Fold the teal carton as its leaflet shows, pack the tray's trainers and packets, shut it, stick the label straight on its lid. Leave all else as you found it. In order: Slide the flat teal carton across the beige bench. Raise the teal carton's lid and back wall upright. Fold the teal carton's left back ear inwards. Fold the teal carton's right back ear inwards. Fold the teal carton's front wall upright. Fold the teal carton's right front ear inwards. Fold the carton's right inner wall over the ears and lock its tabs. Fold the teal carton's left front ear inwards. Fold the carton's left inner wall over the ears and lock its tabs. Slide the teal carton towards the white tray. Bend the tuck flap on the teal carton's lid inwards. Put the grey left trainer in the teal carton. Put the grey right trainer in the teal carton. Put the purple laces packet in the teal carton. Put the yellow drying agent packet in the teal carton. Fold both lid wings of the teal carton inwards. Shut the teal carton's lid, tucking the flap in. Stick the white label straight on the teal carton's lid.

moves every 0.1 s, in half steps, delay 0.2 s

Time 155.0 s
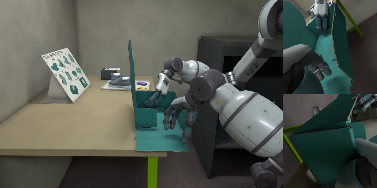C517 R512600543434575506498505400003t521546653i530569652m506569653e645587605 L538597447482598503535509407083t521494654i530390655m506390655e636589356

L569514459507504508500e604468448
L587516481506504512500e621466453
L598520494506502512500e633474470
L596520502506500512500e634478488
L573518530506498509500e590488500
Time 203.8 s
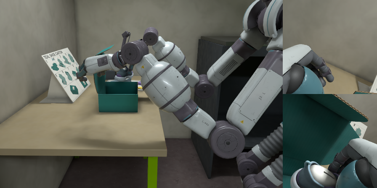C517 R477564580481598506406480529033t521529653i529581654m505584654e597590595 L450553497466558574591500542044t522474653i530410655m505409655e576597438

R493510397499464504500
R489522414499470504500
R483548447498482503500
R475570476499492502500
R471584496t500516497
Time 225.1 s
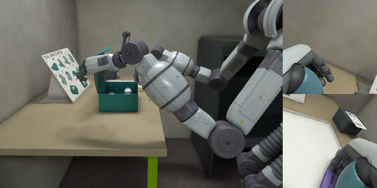C517 R503601663500600500424500564064t522515653i530599654m506600654e630587626 L451553498466558574591500542044t522474653i530410655m505409655e576597438

hold
R500486500
R500468500
R500444500
R500428497
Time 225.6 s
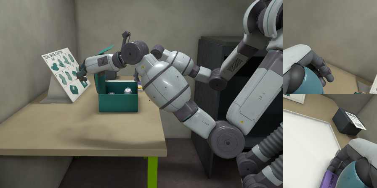C517 R503598663500600500424499564063t521515653i530598655m506599654e629586627 L451553498466558574591500542044t522474653i530410655m505409655e576597438

R498416499
R498412496
R495422486
R492438477
R494466481
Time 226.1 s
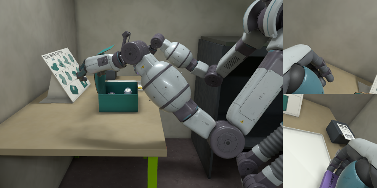C517 R503578661499600501424499564063t521515653i530598655m506599654e622581631 L451552498466558574591500542044t522474653i530410655m505409655e576597438

hold
R500500500
hold
R495500494500498500500
R474498465500488500500
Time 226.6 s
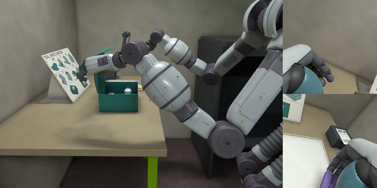C517 R502574659500600500424500564063t521515653i530598655m506599654e620579631 L451553498466558574591500542044t522474653i530410655m505409655e576597438

R451496433500478500500
R437494415500472500500
R435496411500472500500t502511499
R438494413500472500500
R442496411497470500500
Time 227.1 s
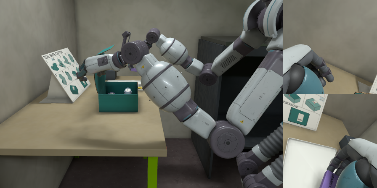C517 R490572643500600501413500550063t522515653i530598655m506599654e611578627 L450553498466558574591500542044t522474653i530410655m505409655e576597438

R450496410497472500500
R459498404499472502500
R469496402500474500500
R477496398499474502500
R486498396499476502500
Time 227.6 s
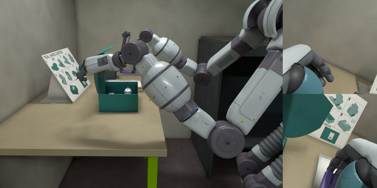C517 R479571619500600501403500526063t523515653i530598655m506599654e600578619 L451553498466558574591500542044t522474653i530410655m505409655e576597438

R491500393499476502500
R492498394498476499500t500511499
R493500397498476499500
R492516414500480500500
R492534434500486500500
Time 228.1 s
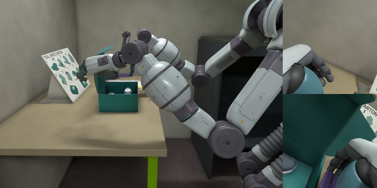C517 R476571594500600501400500507063t523515653i530598655m506599654e596579613 L451552498466558574591500542044t522474653i530410655m505409655e576597438

R494558465
R492574487497498500500
R494584501
R496578505
R498570506
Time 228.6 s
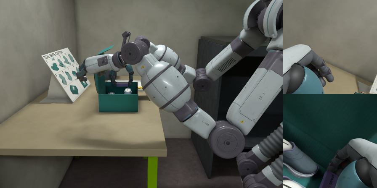C517 R474586582500600500400500498063t522515653i530598655m506599654e598585606 L451553498466558574591500542044t522474653i530410655m505409655e576597438

R499558504
R500544503
R500532503t499508500i500495500m500497500
R502516501t500503500i500498500m500499500
Rt500499500i500501500m500501500
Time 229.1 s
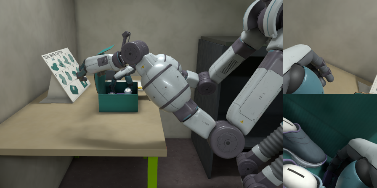C517 R474600583500600500400500498064t522515653i530599655m506599654e603589605 L451552498466558574591500542044t522474653i530410655m505409655e576597438

R500500500
Rt501500500i500501500m500501500
Rt500499500i500501500m500501500
Rt500497500i500503500m500503500
Rt500496500i500506500m500505500
Rt500497500i500504500m500504500
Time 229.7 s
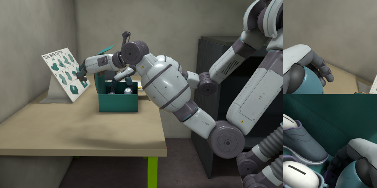C517 R474601583500600500400500498069t522512653i530601655m506601655e604589605 L451553498466558574591500542044t522474653i530410655m505409655e576597438

Rt499500500
hold
hold
R500480500t500498500i500502500m500503500
R500456500
R501426498m500502500
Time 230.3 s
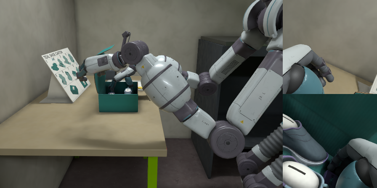C517 R474600583500600500400500498075t521510653i530605655m506605654e604589605 L451553498466558574591500542044t522474653i530410655m505409655e576597438

R502408497
R504394498
R509398504500502500500t500499500i500502500m500501500
R524426531501510498500t500496500i500505500m500504500
R540458563501520498500t500496500
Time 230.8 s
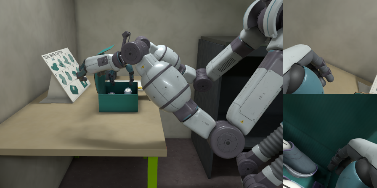C517 R475576583499600500400499499079t521508653i530607655m506608654e596582608 L451553498466558574591500542044t522474653i530410655m505409655e576597438

R552484587498526499500
R558494596498528499500
R558496599500528500500
R559496597501530498500
R559496597501530498500
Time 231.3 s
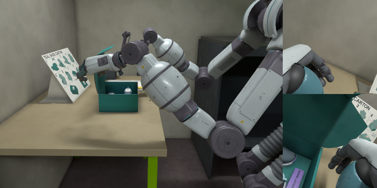C517 R488570604499600500402499520087t521505653i530612655m505611654e605583616 L451552498466558574591500541044t522474653i530410655m505409655e576597438

R559498597501530498500
R556502598501530498500
R550508590501530498500
R531540558501528498500
R512568524501524498500
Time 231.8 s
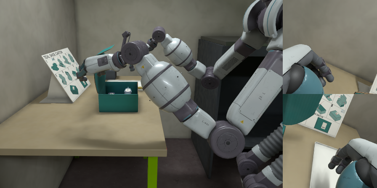C517 R502570629500600500411500546087t521505653i530612655m505611654e618584624 L451552498466558574591500542044t522474653i530410655m505409655e576597438

R500558503501514498500
hold
R498502499
hold
hold
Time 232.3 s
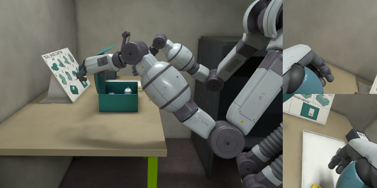C517 R503580632500600500417500556087t521505653i530612655m505612654e622588622 L450553498466558574591500542044t522474653i530410655m505409655e576597438

hold
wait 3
R497518500t500504500i500498500m500496500
R495536504t500506500i500496500m500495500
R494546505500498500500t500506500m500495500
R492542507t500504500i500496500m500496500
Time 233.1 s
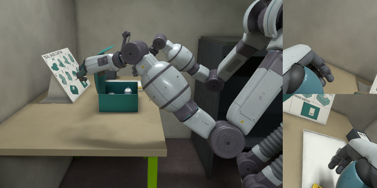C517 R503582632500600500417500556084t521506653i530611655m506610654e623588622 L451552498466558574591500542044t522474653i530410655m505409655e576597438

R494540505502498501500i500496500
R495542506500498500500t500503500i500499500m500499500
R496540505t500501500m500499500
R496536505t500502500i500497500m500497500e517504500
R499532502502498501500t500504500i500496500m500495500e516504499
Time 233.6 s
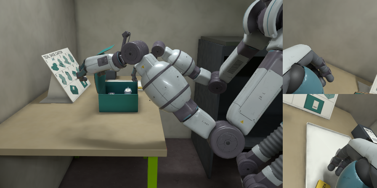C517 R501594634501600500416501554073t522512653i530606655m506605655e627591620 L451552498466558574591500542044t522474653i530410655m505409655e576597438

R499528502t500505500i500496500m500495500e514506498
R500520500i500495500m500495500
R499510502t500499500i500495500m500495500
R499510502i500495500m500495500
R499512502i500495500m500495500
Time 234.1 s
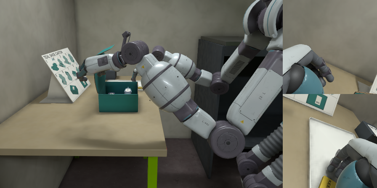C517 R501600634500600500415500553063t521516653i530599655m506598655e629592620 L451552497466558574591500542044t522474653i530410655m505409655e576597438

Ri500495500m500495500
Ri500494500m500495500
Ri500494500m500495500
Ri500494500m500495500
R500500500i500494500m500499500
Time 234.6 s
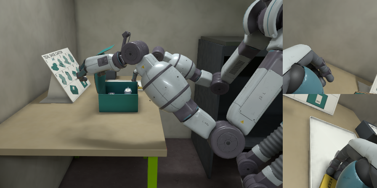C517 R501601635500600500415500553057t521514653i530592655m506590655e629592620 L451553498466558574591500542044t522474653i530410655m505409655e576597438

R500488500i500494500
R500472500t500505500i500498499m500498499
R500446500t500510500i500497499m500497499
R500426500t501514499i500495498m500496499
R498412499t501513499i500493499
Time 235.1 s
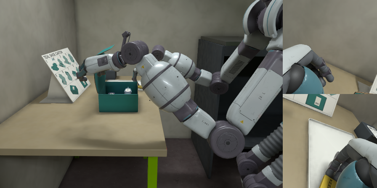C517 R501597635500600501415500553055t521513653i530588655m506588654e629591620 L451553498466558574591500542044t522474653i530410655m505409655e576597438

R498412496t501513499i499492499m500495499
R494424485
R491440478
R492464481
hold
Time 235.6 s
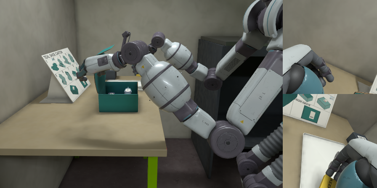C517 R500576632500600501415499553052t522516653i529588655m505588654e618585623 L451552498466558574591500542044t522474653i530410655m505409655e576597438

hold
hold
hold
hold
R480498460500488500500
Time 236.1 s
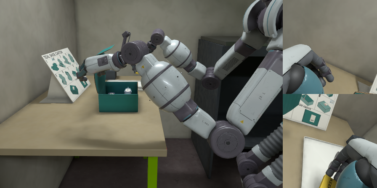C517 R500574631500600501415500553052t522516653i529588655m505588654e617584623 L451552498466558574591500542044t522474653i530410655m505409655e576597438

R461496423500474500500
R449494401500466500500
R449494404500466500500
R452494404497468500500
R454496405497468500500
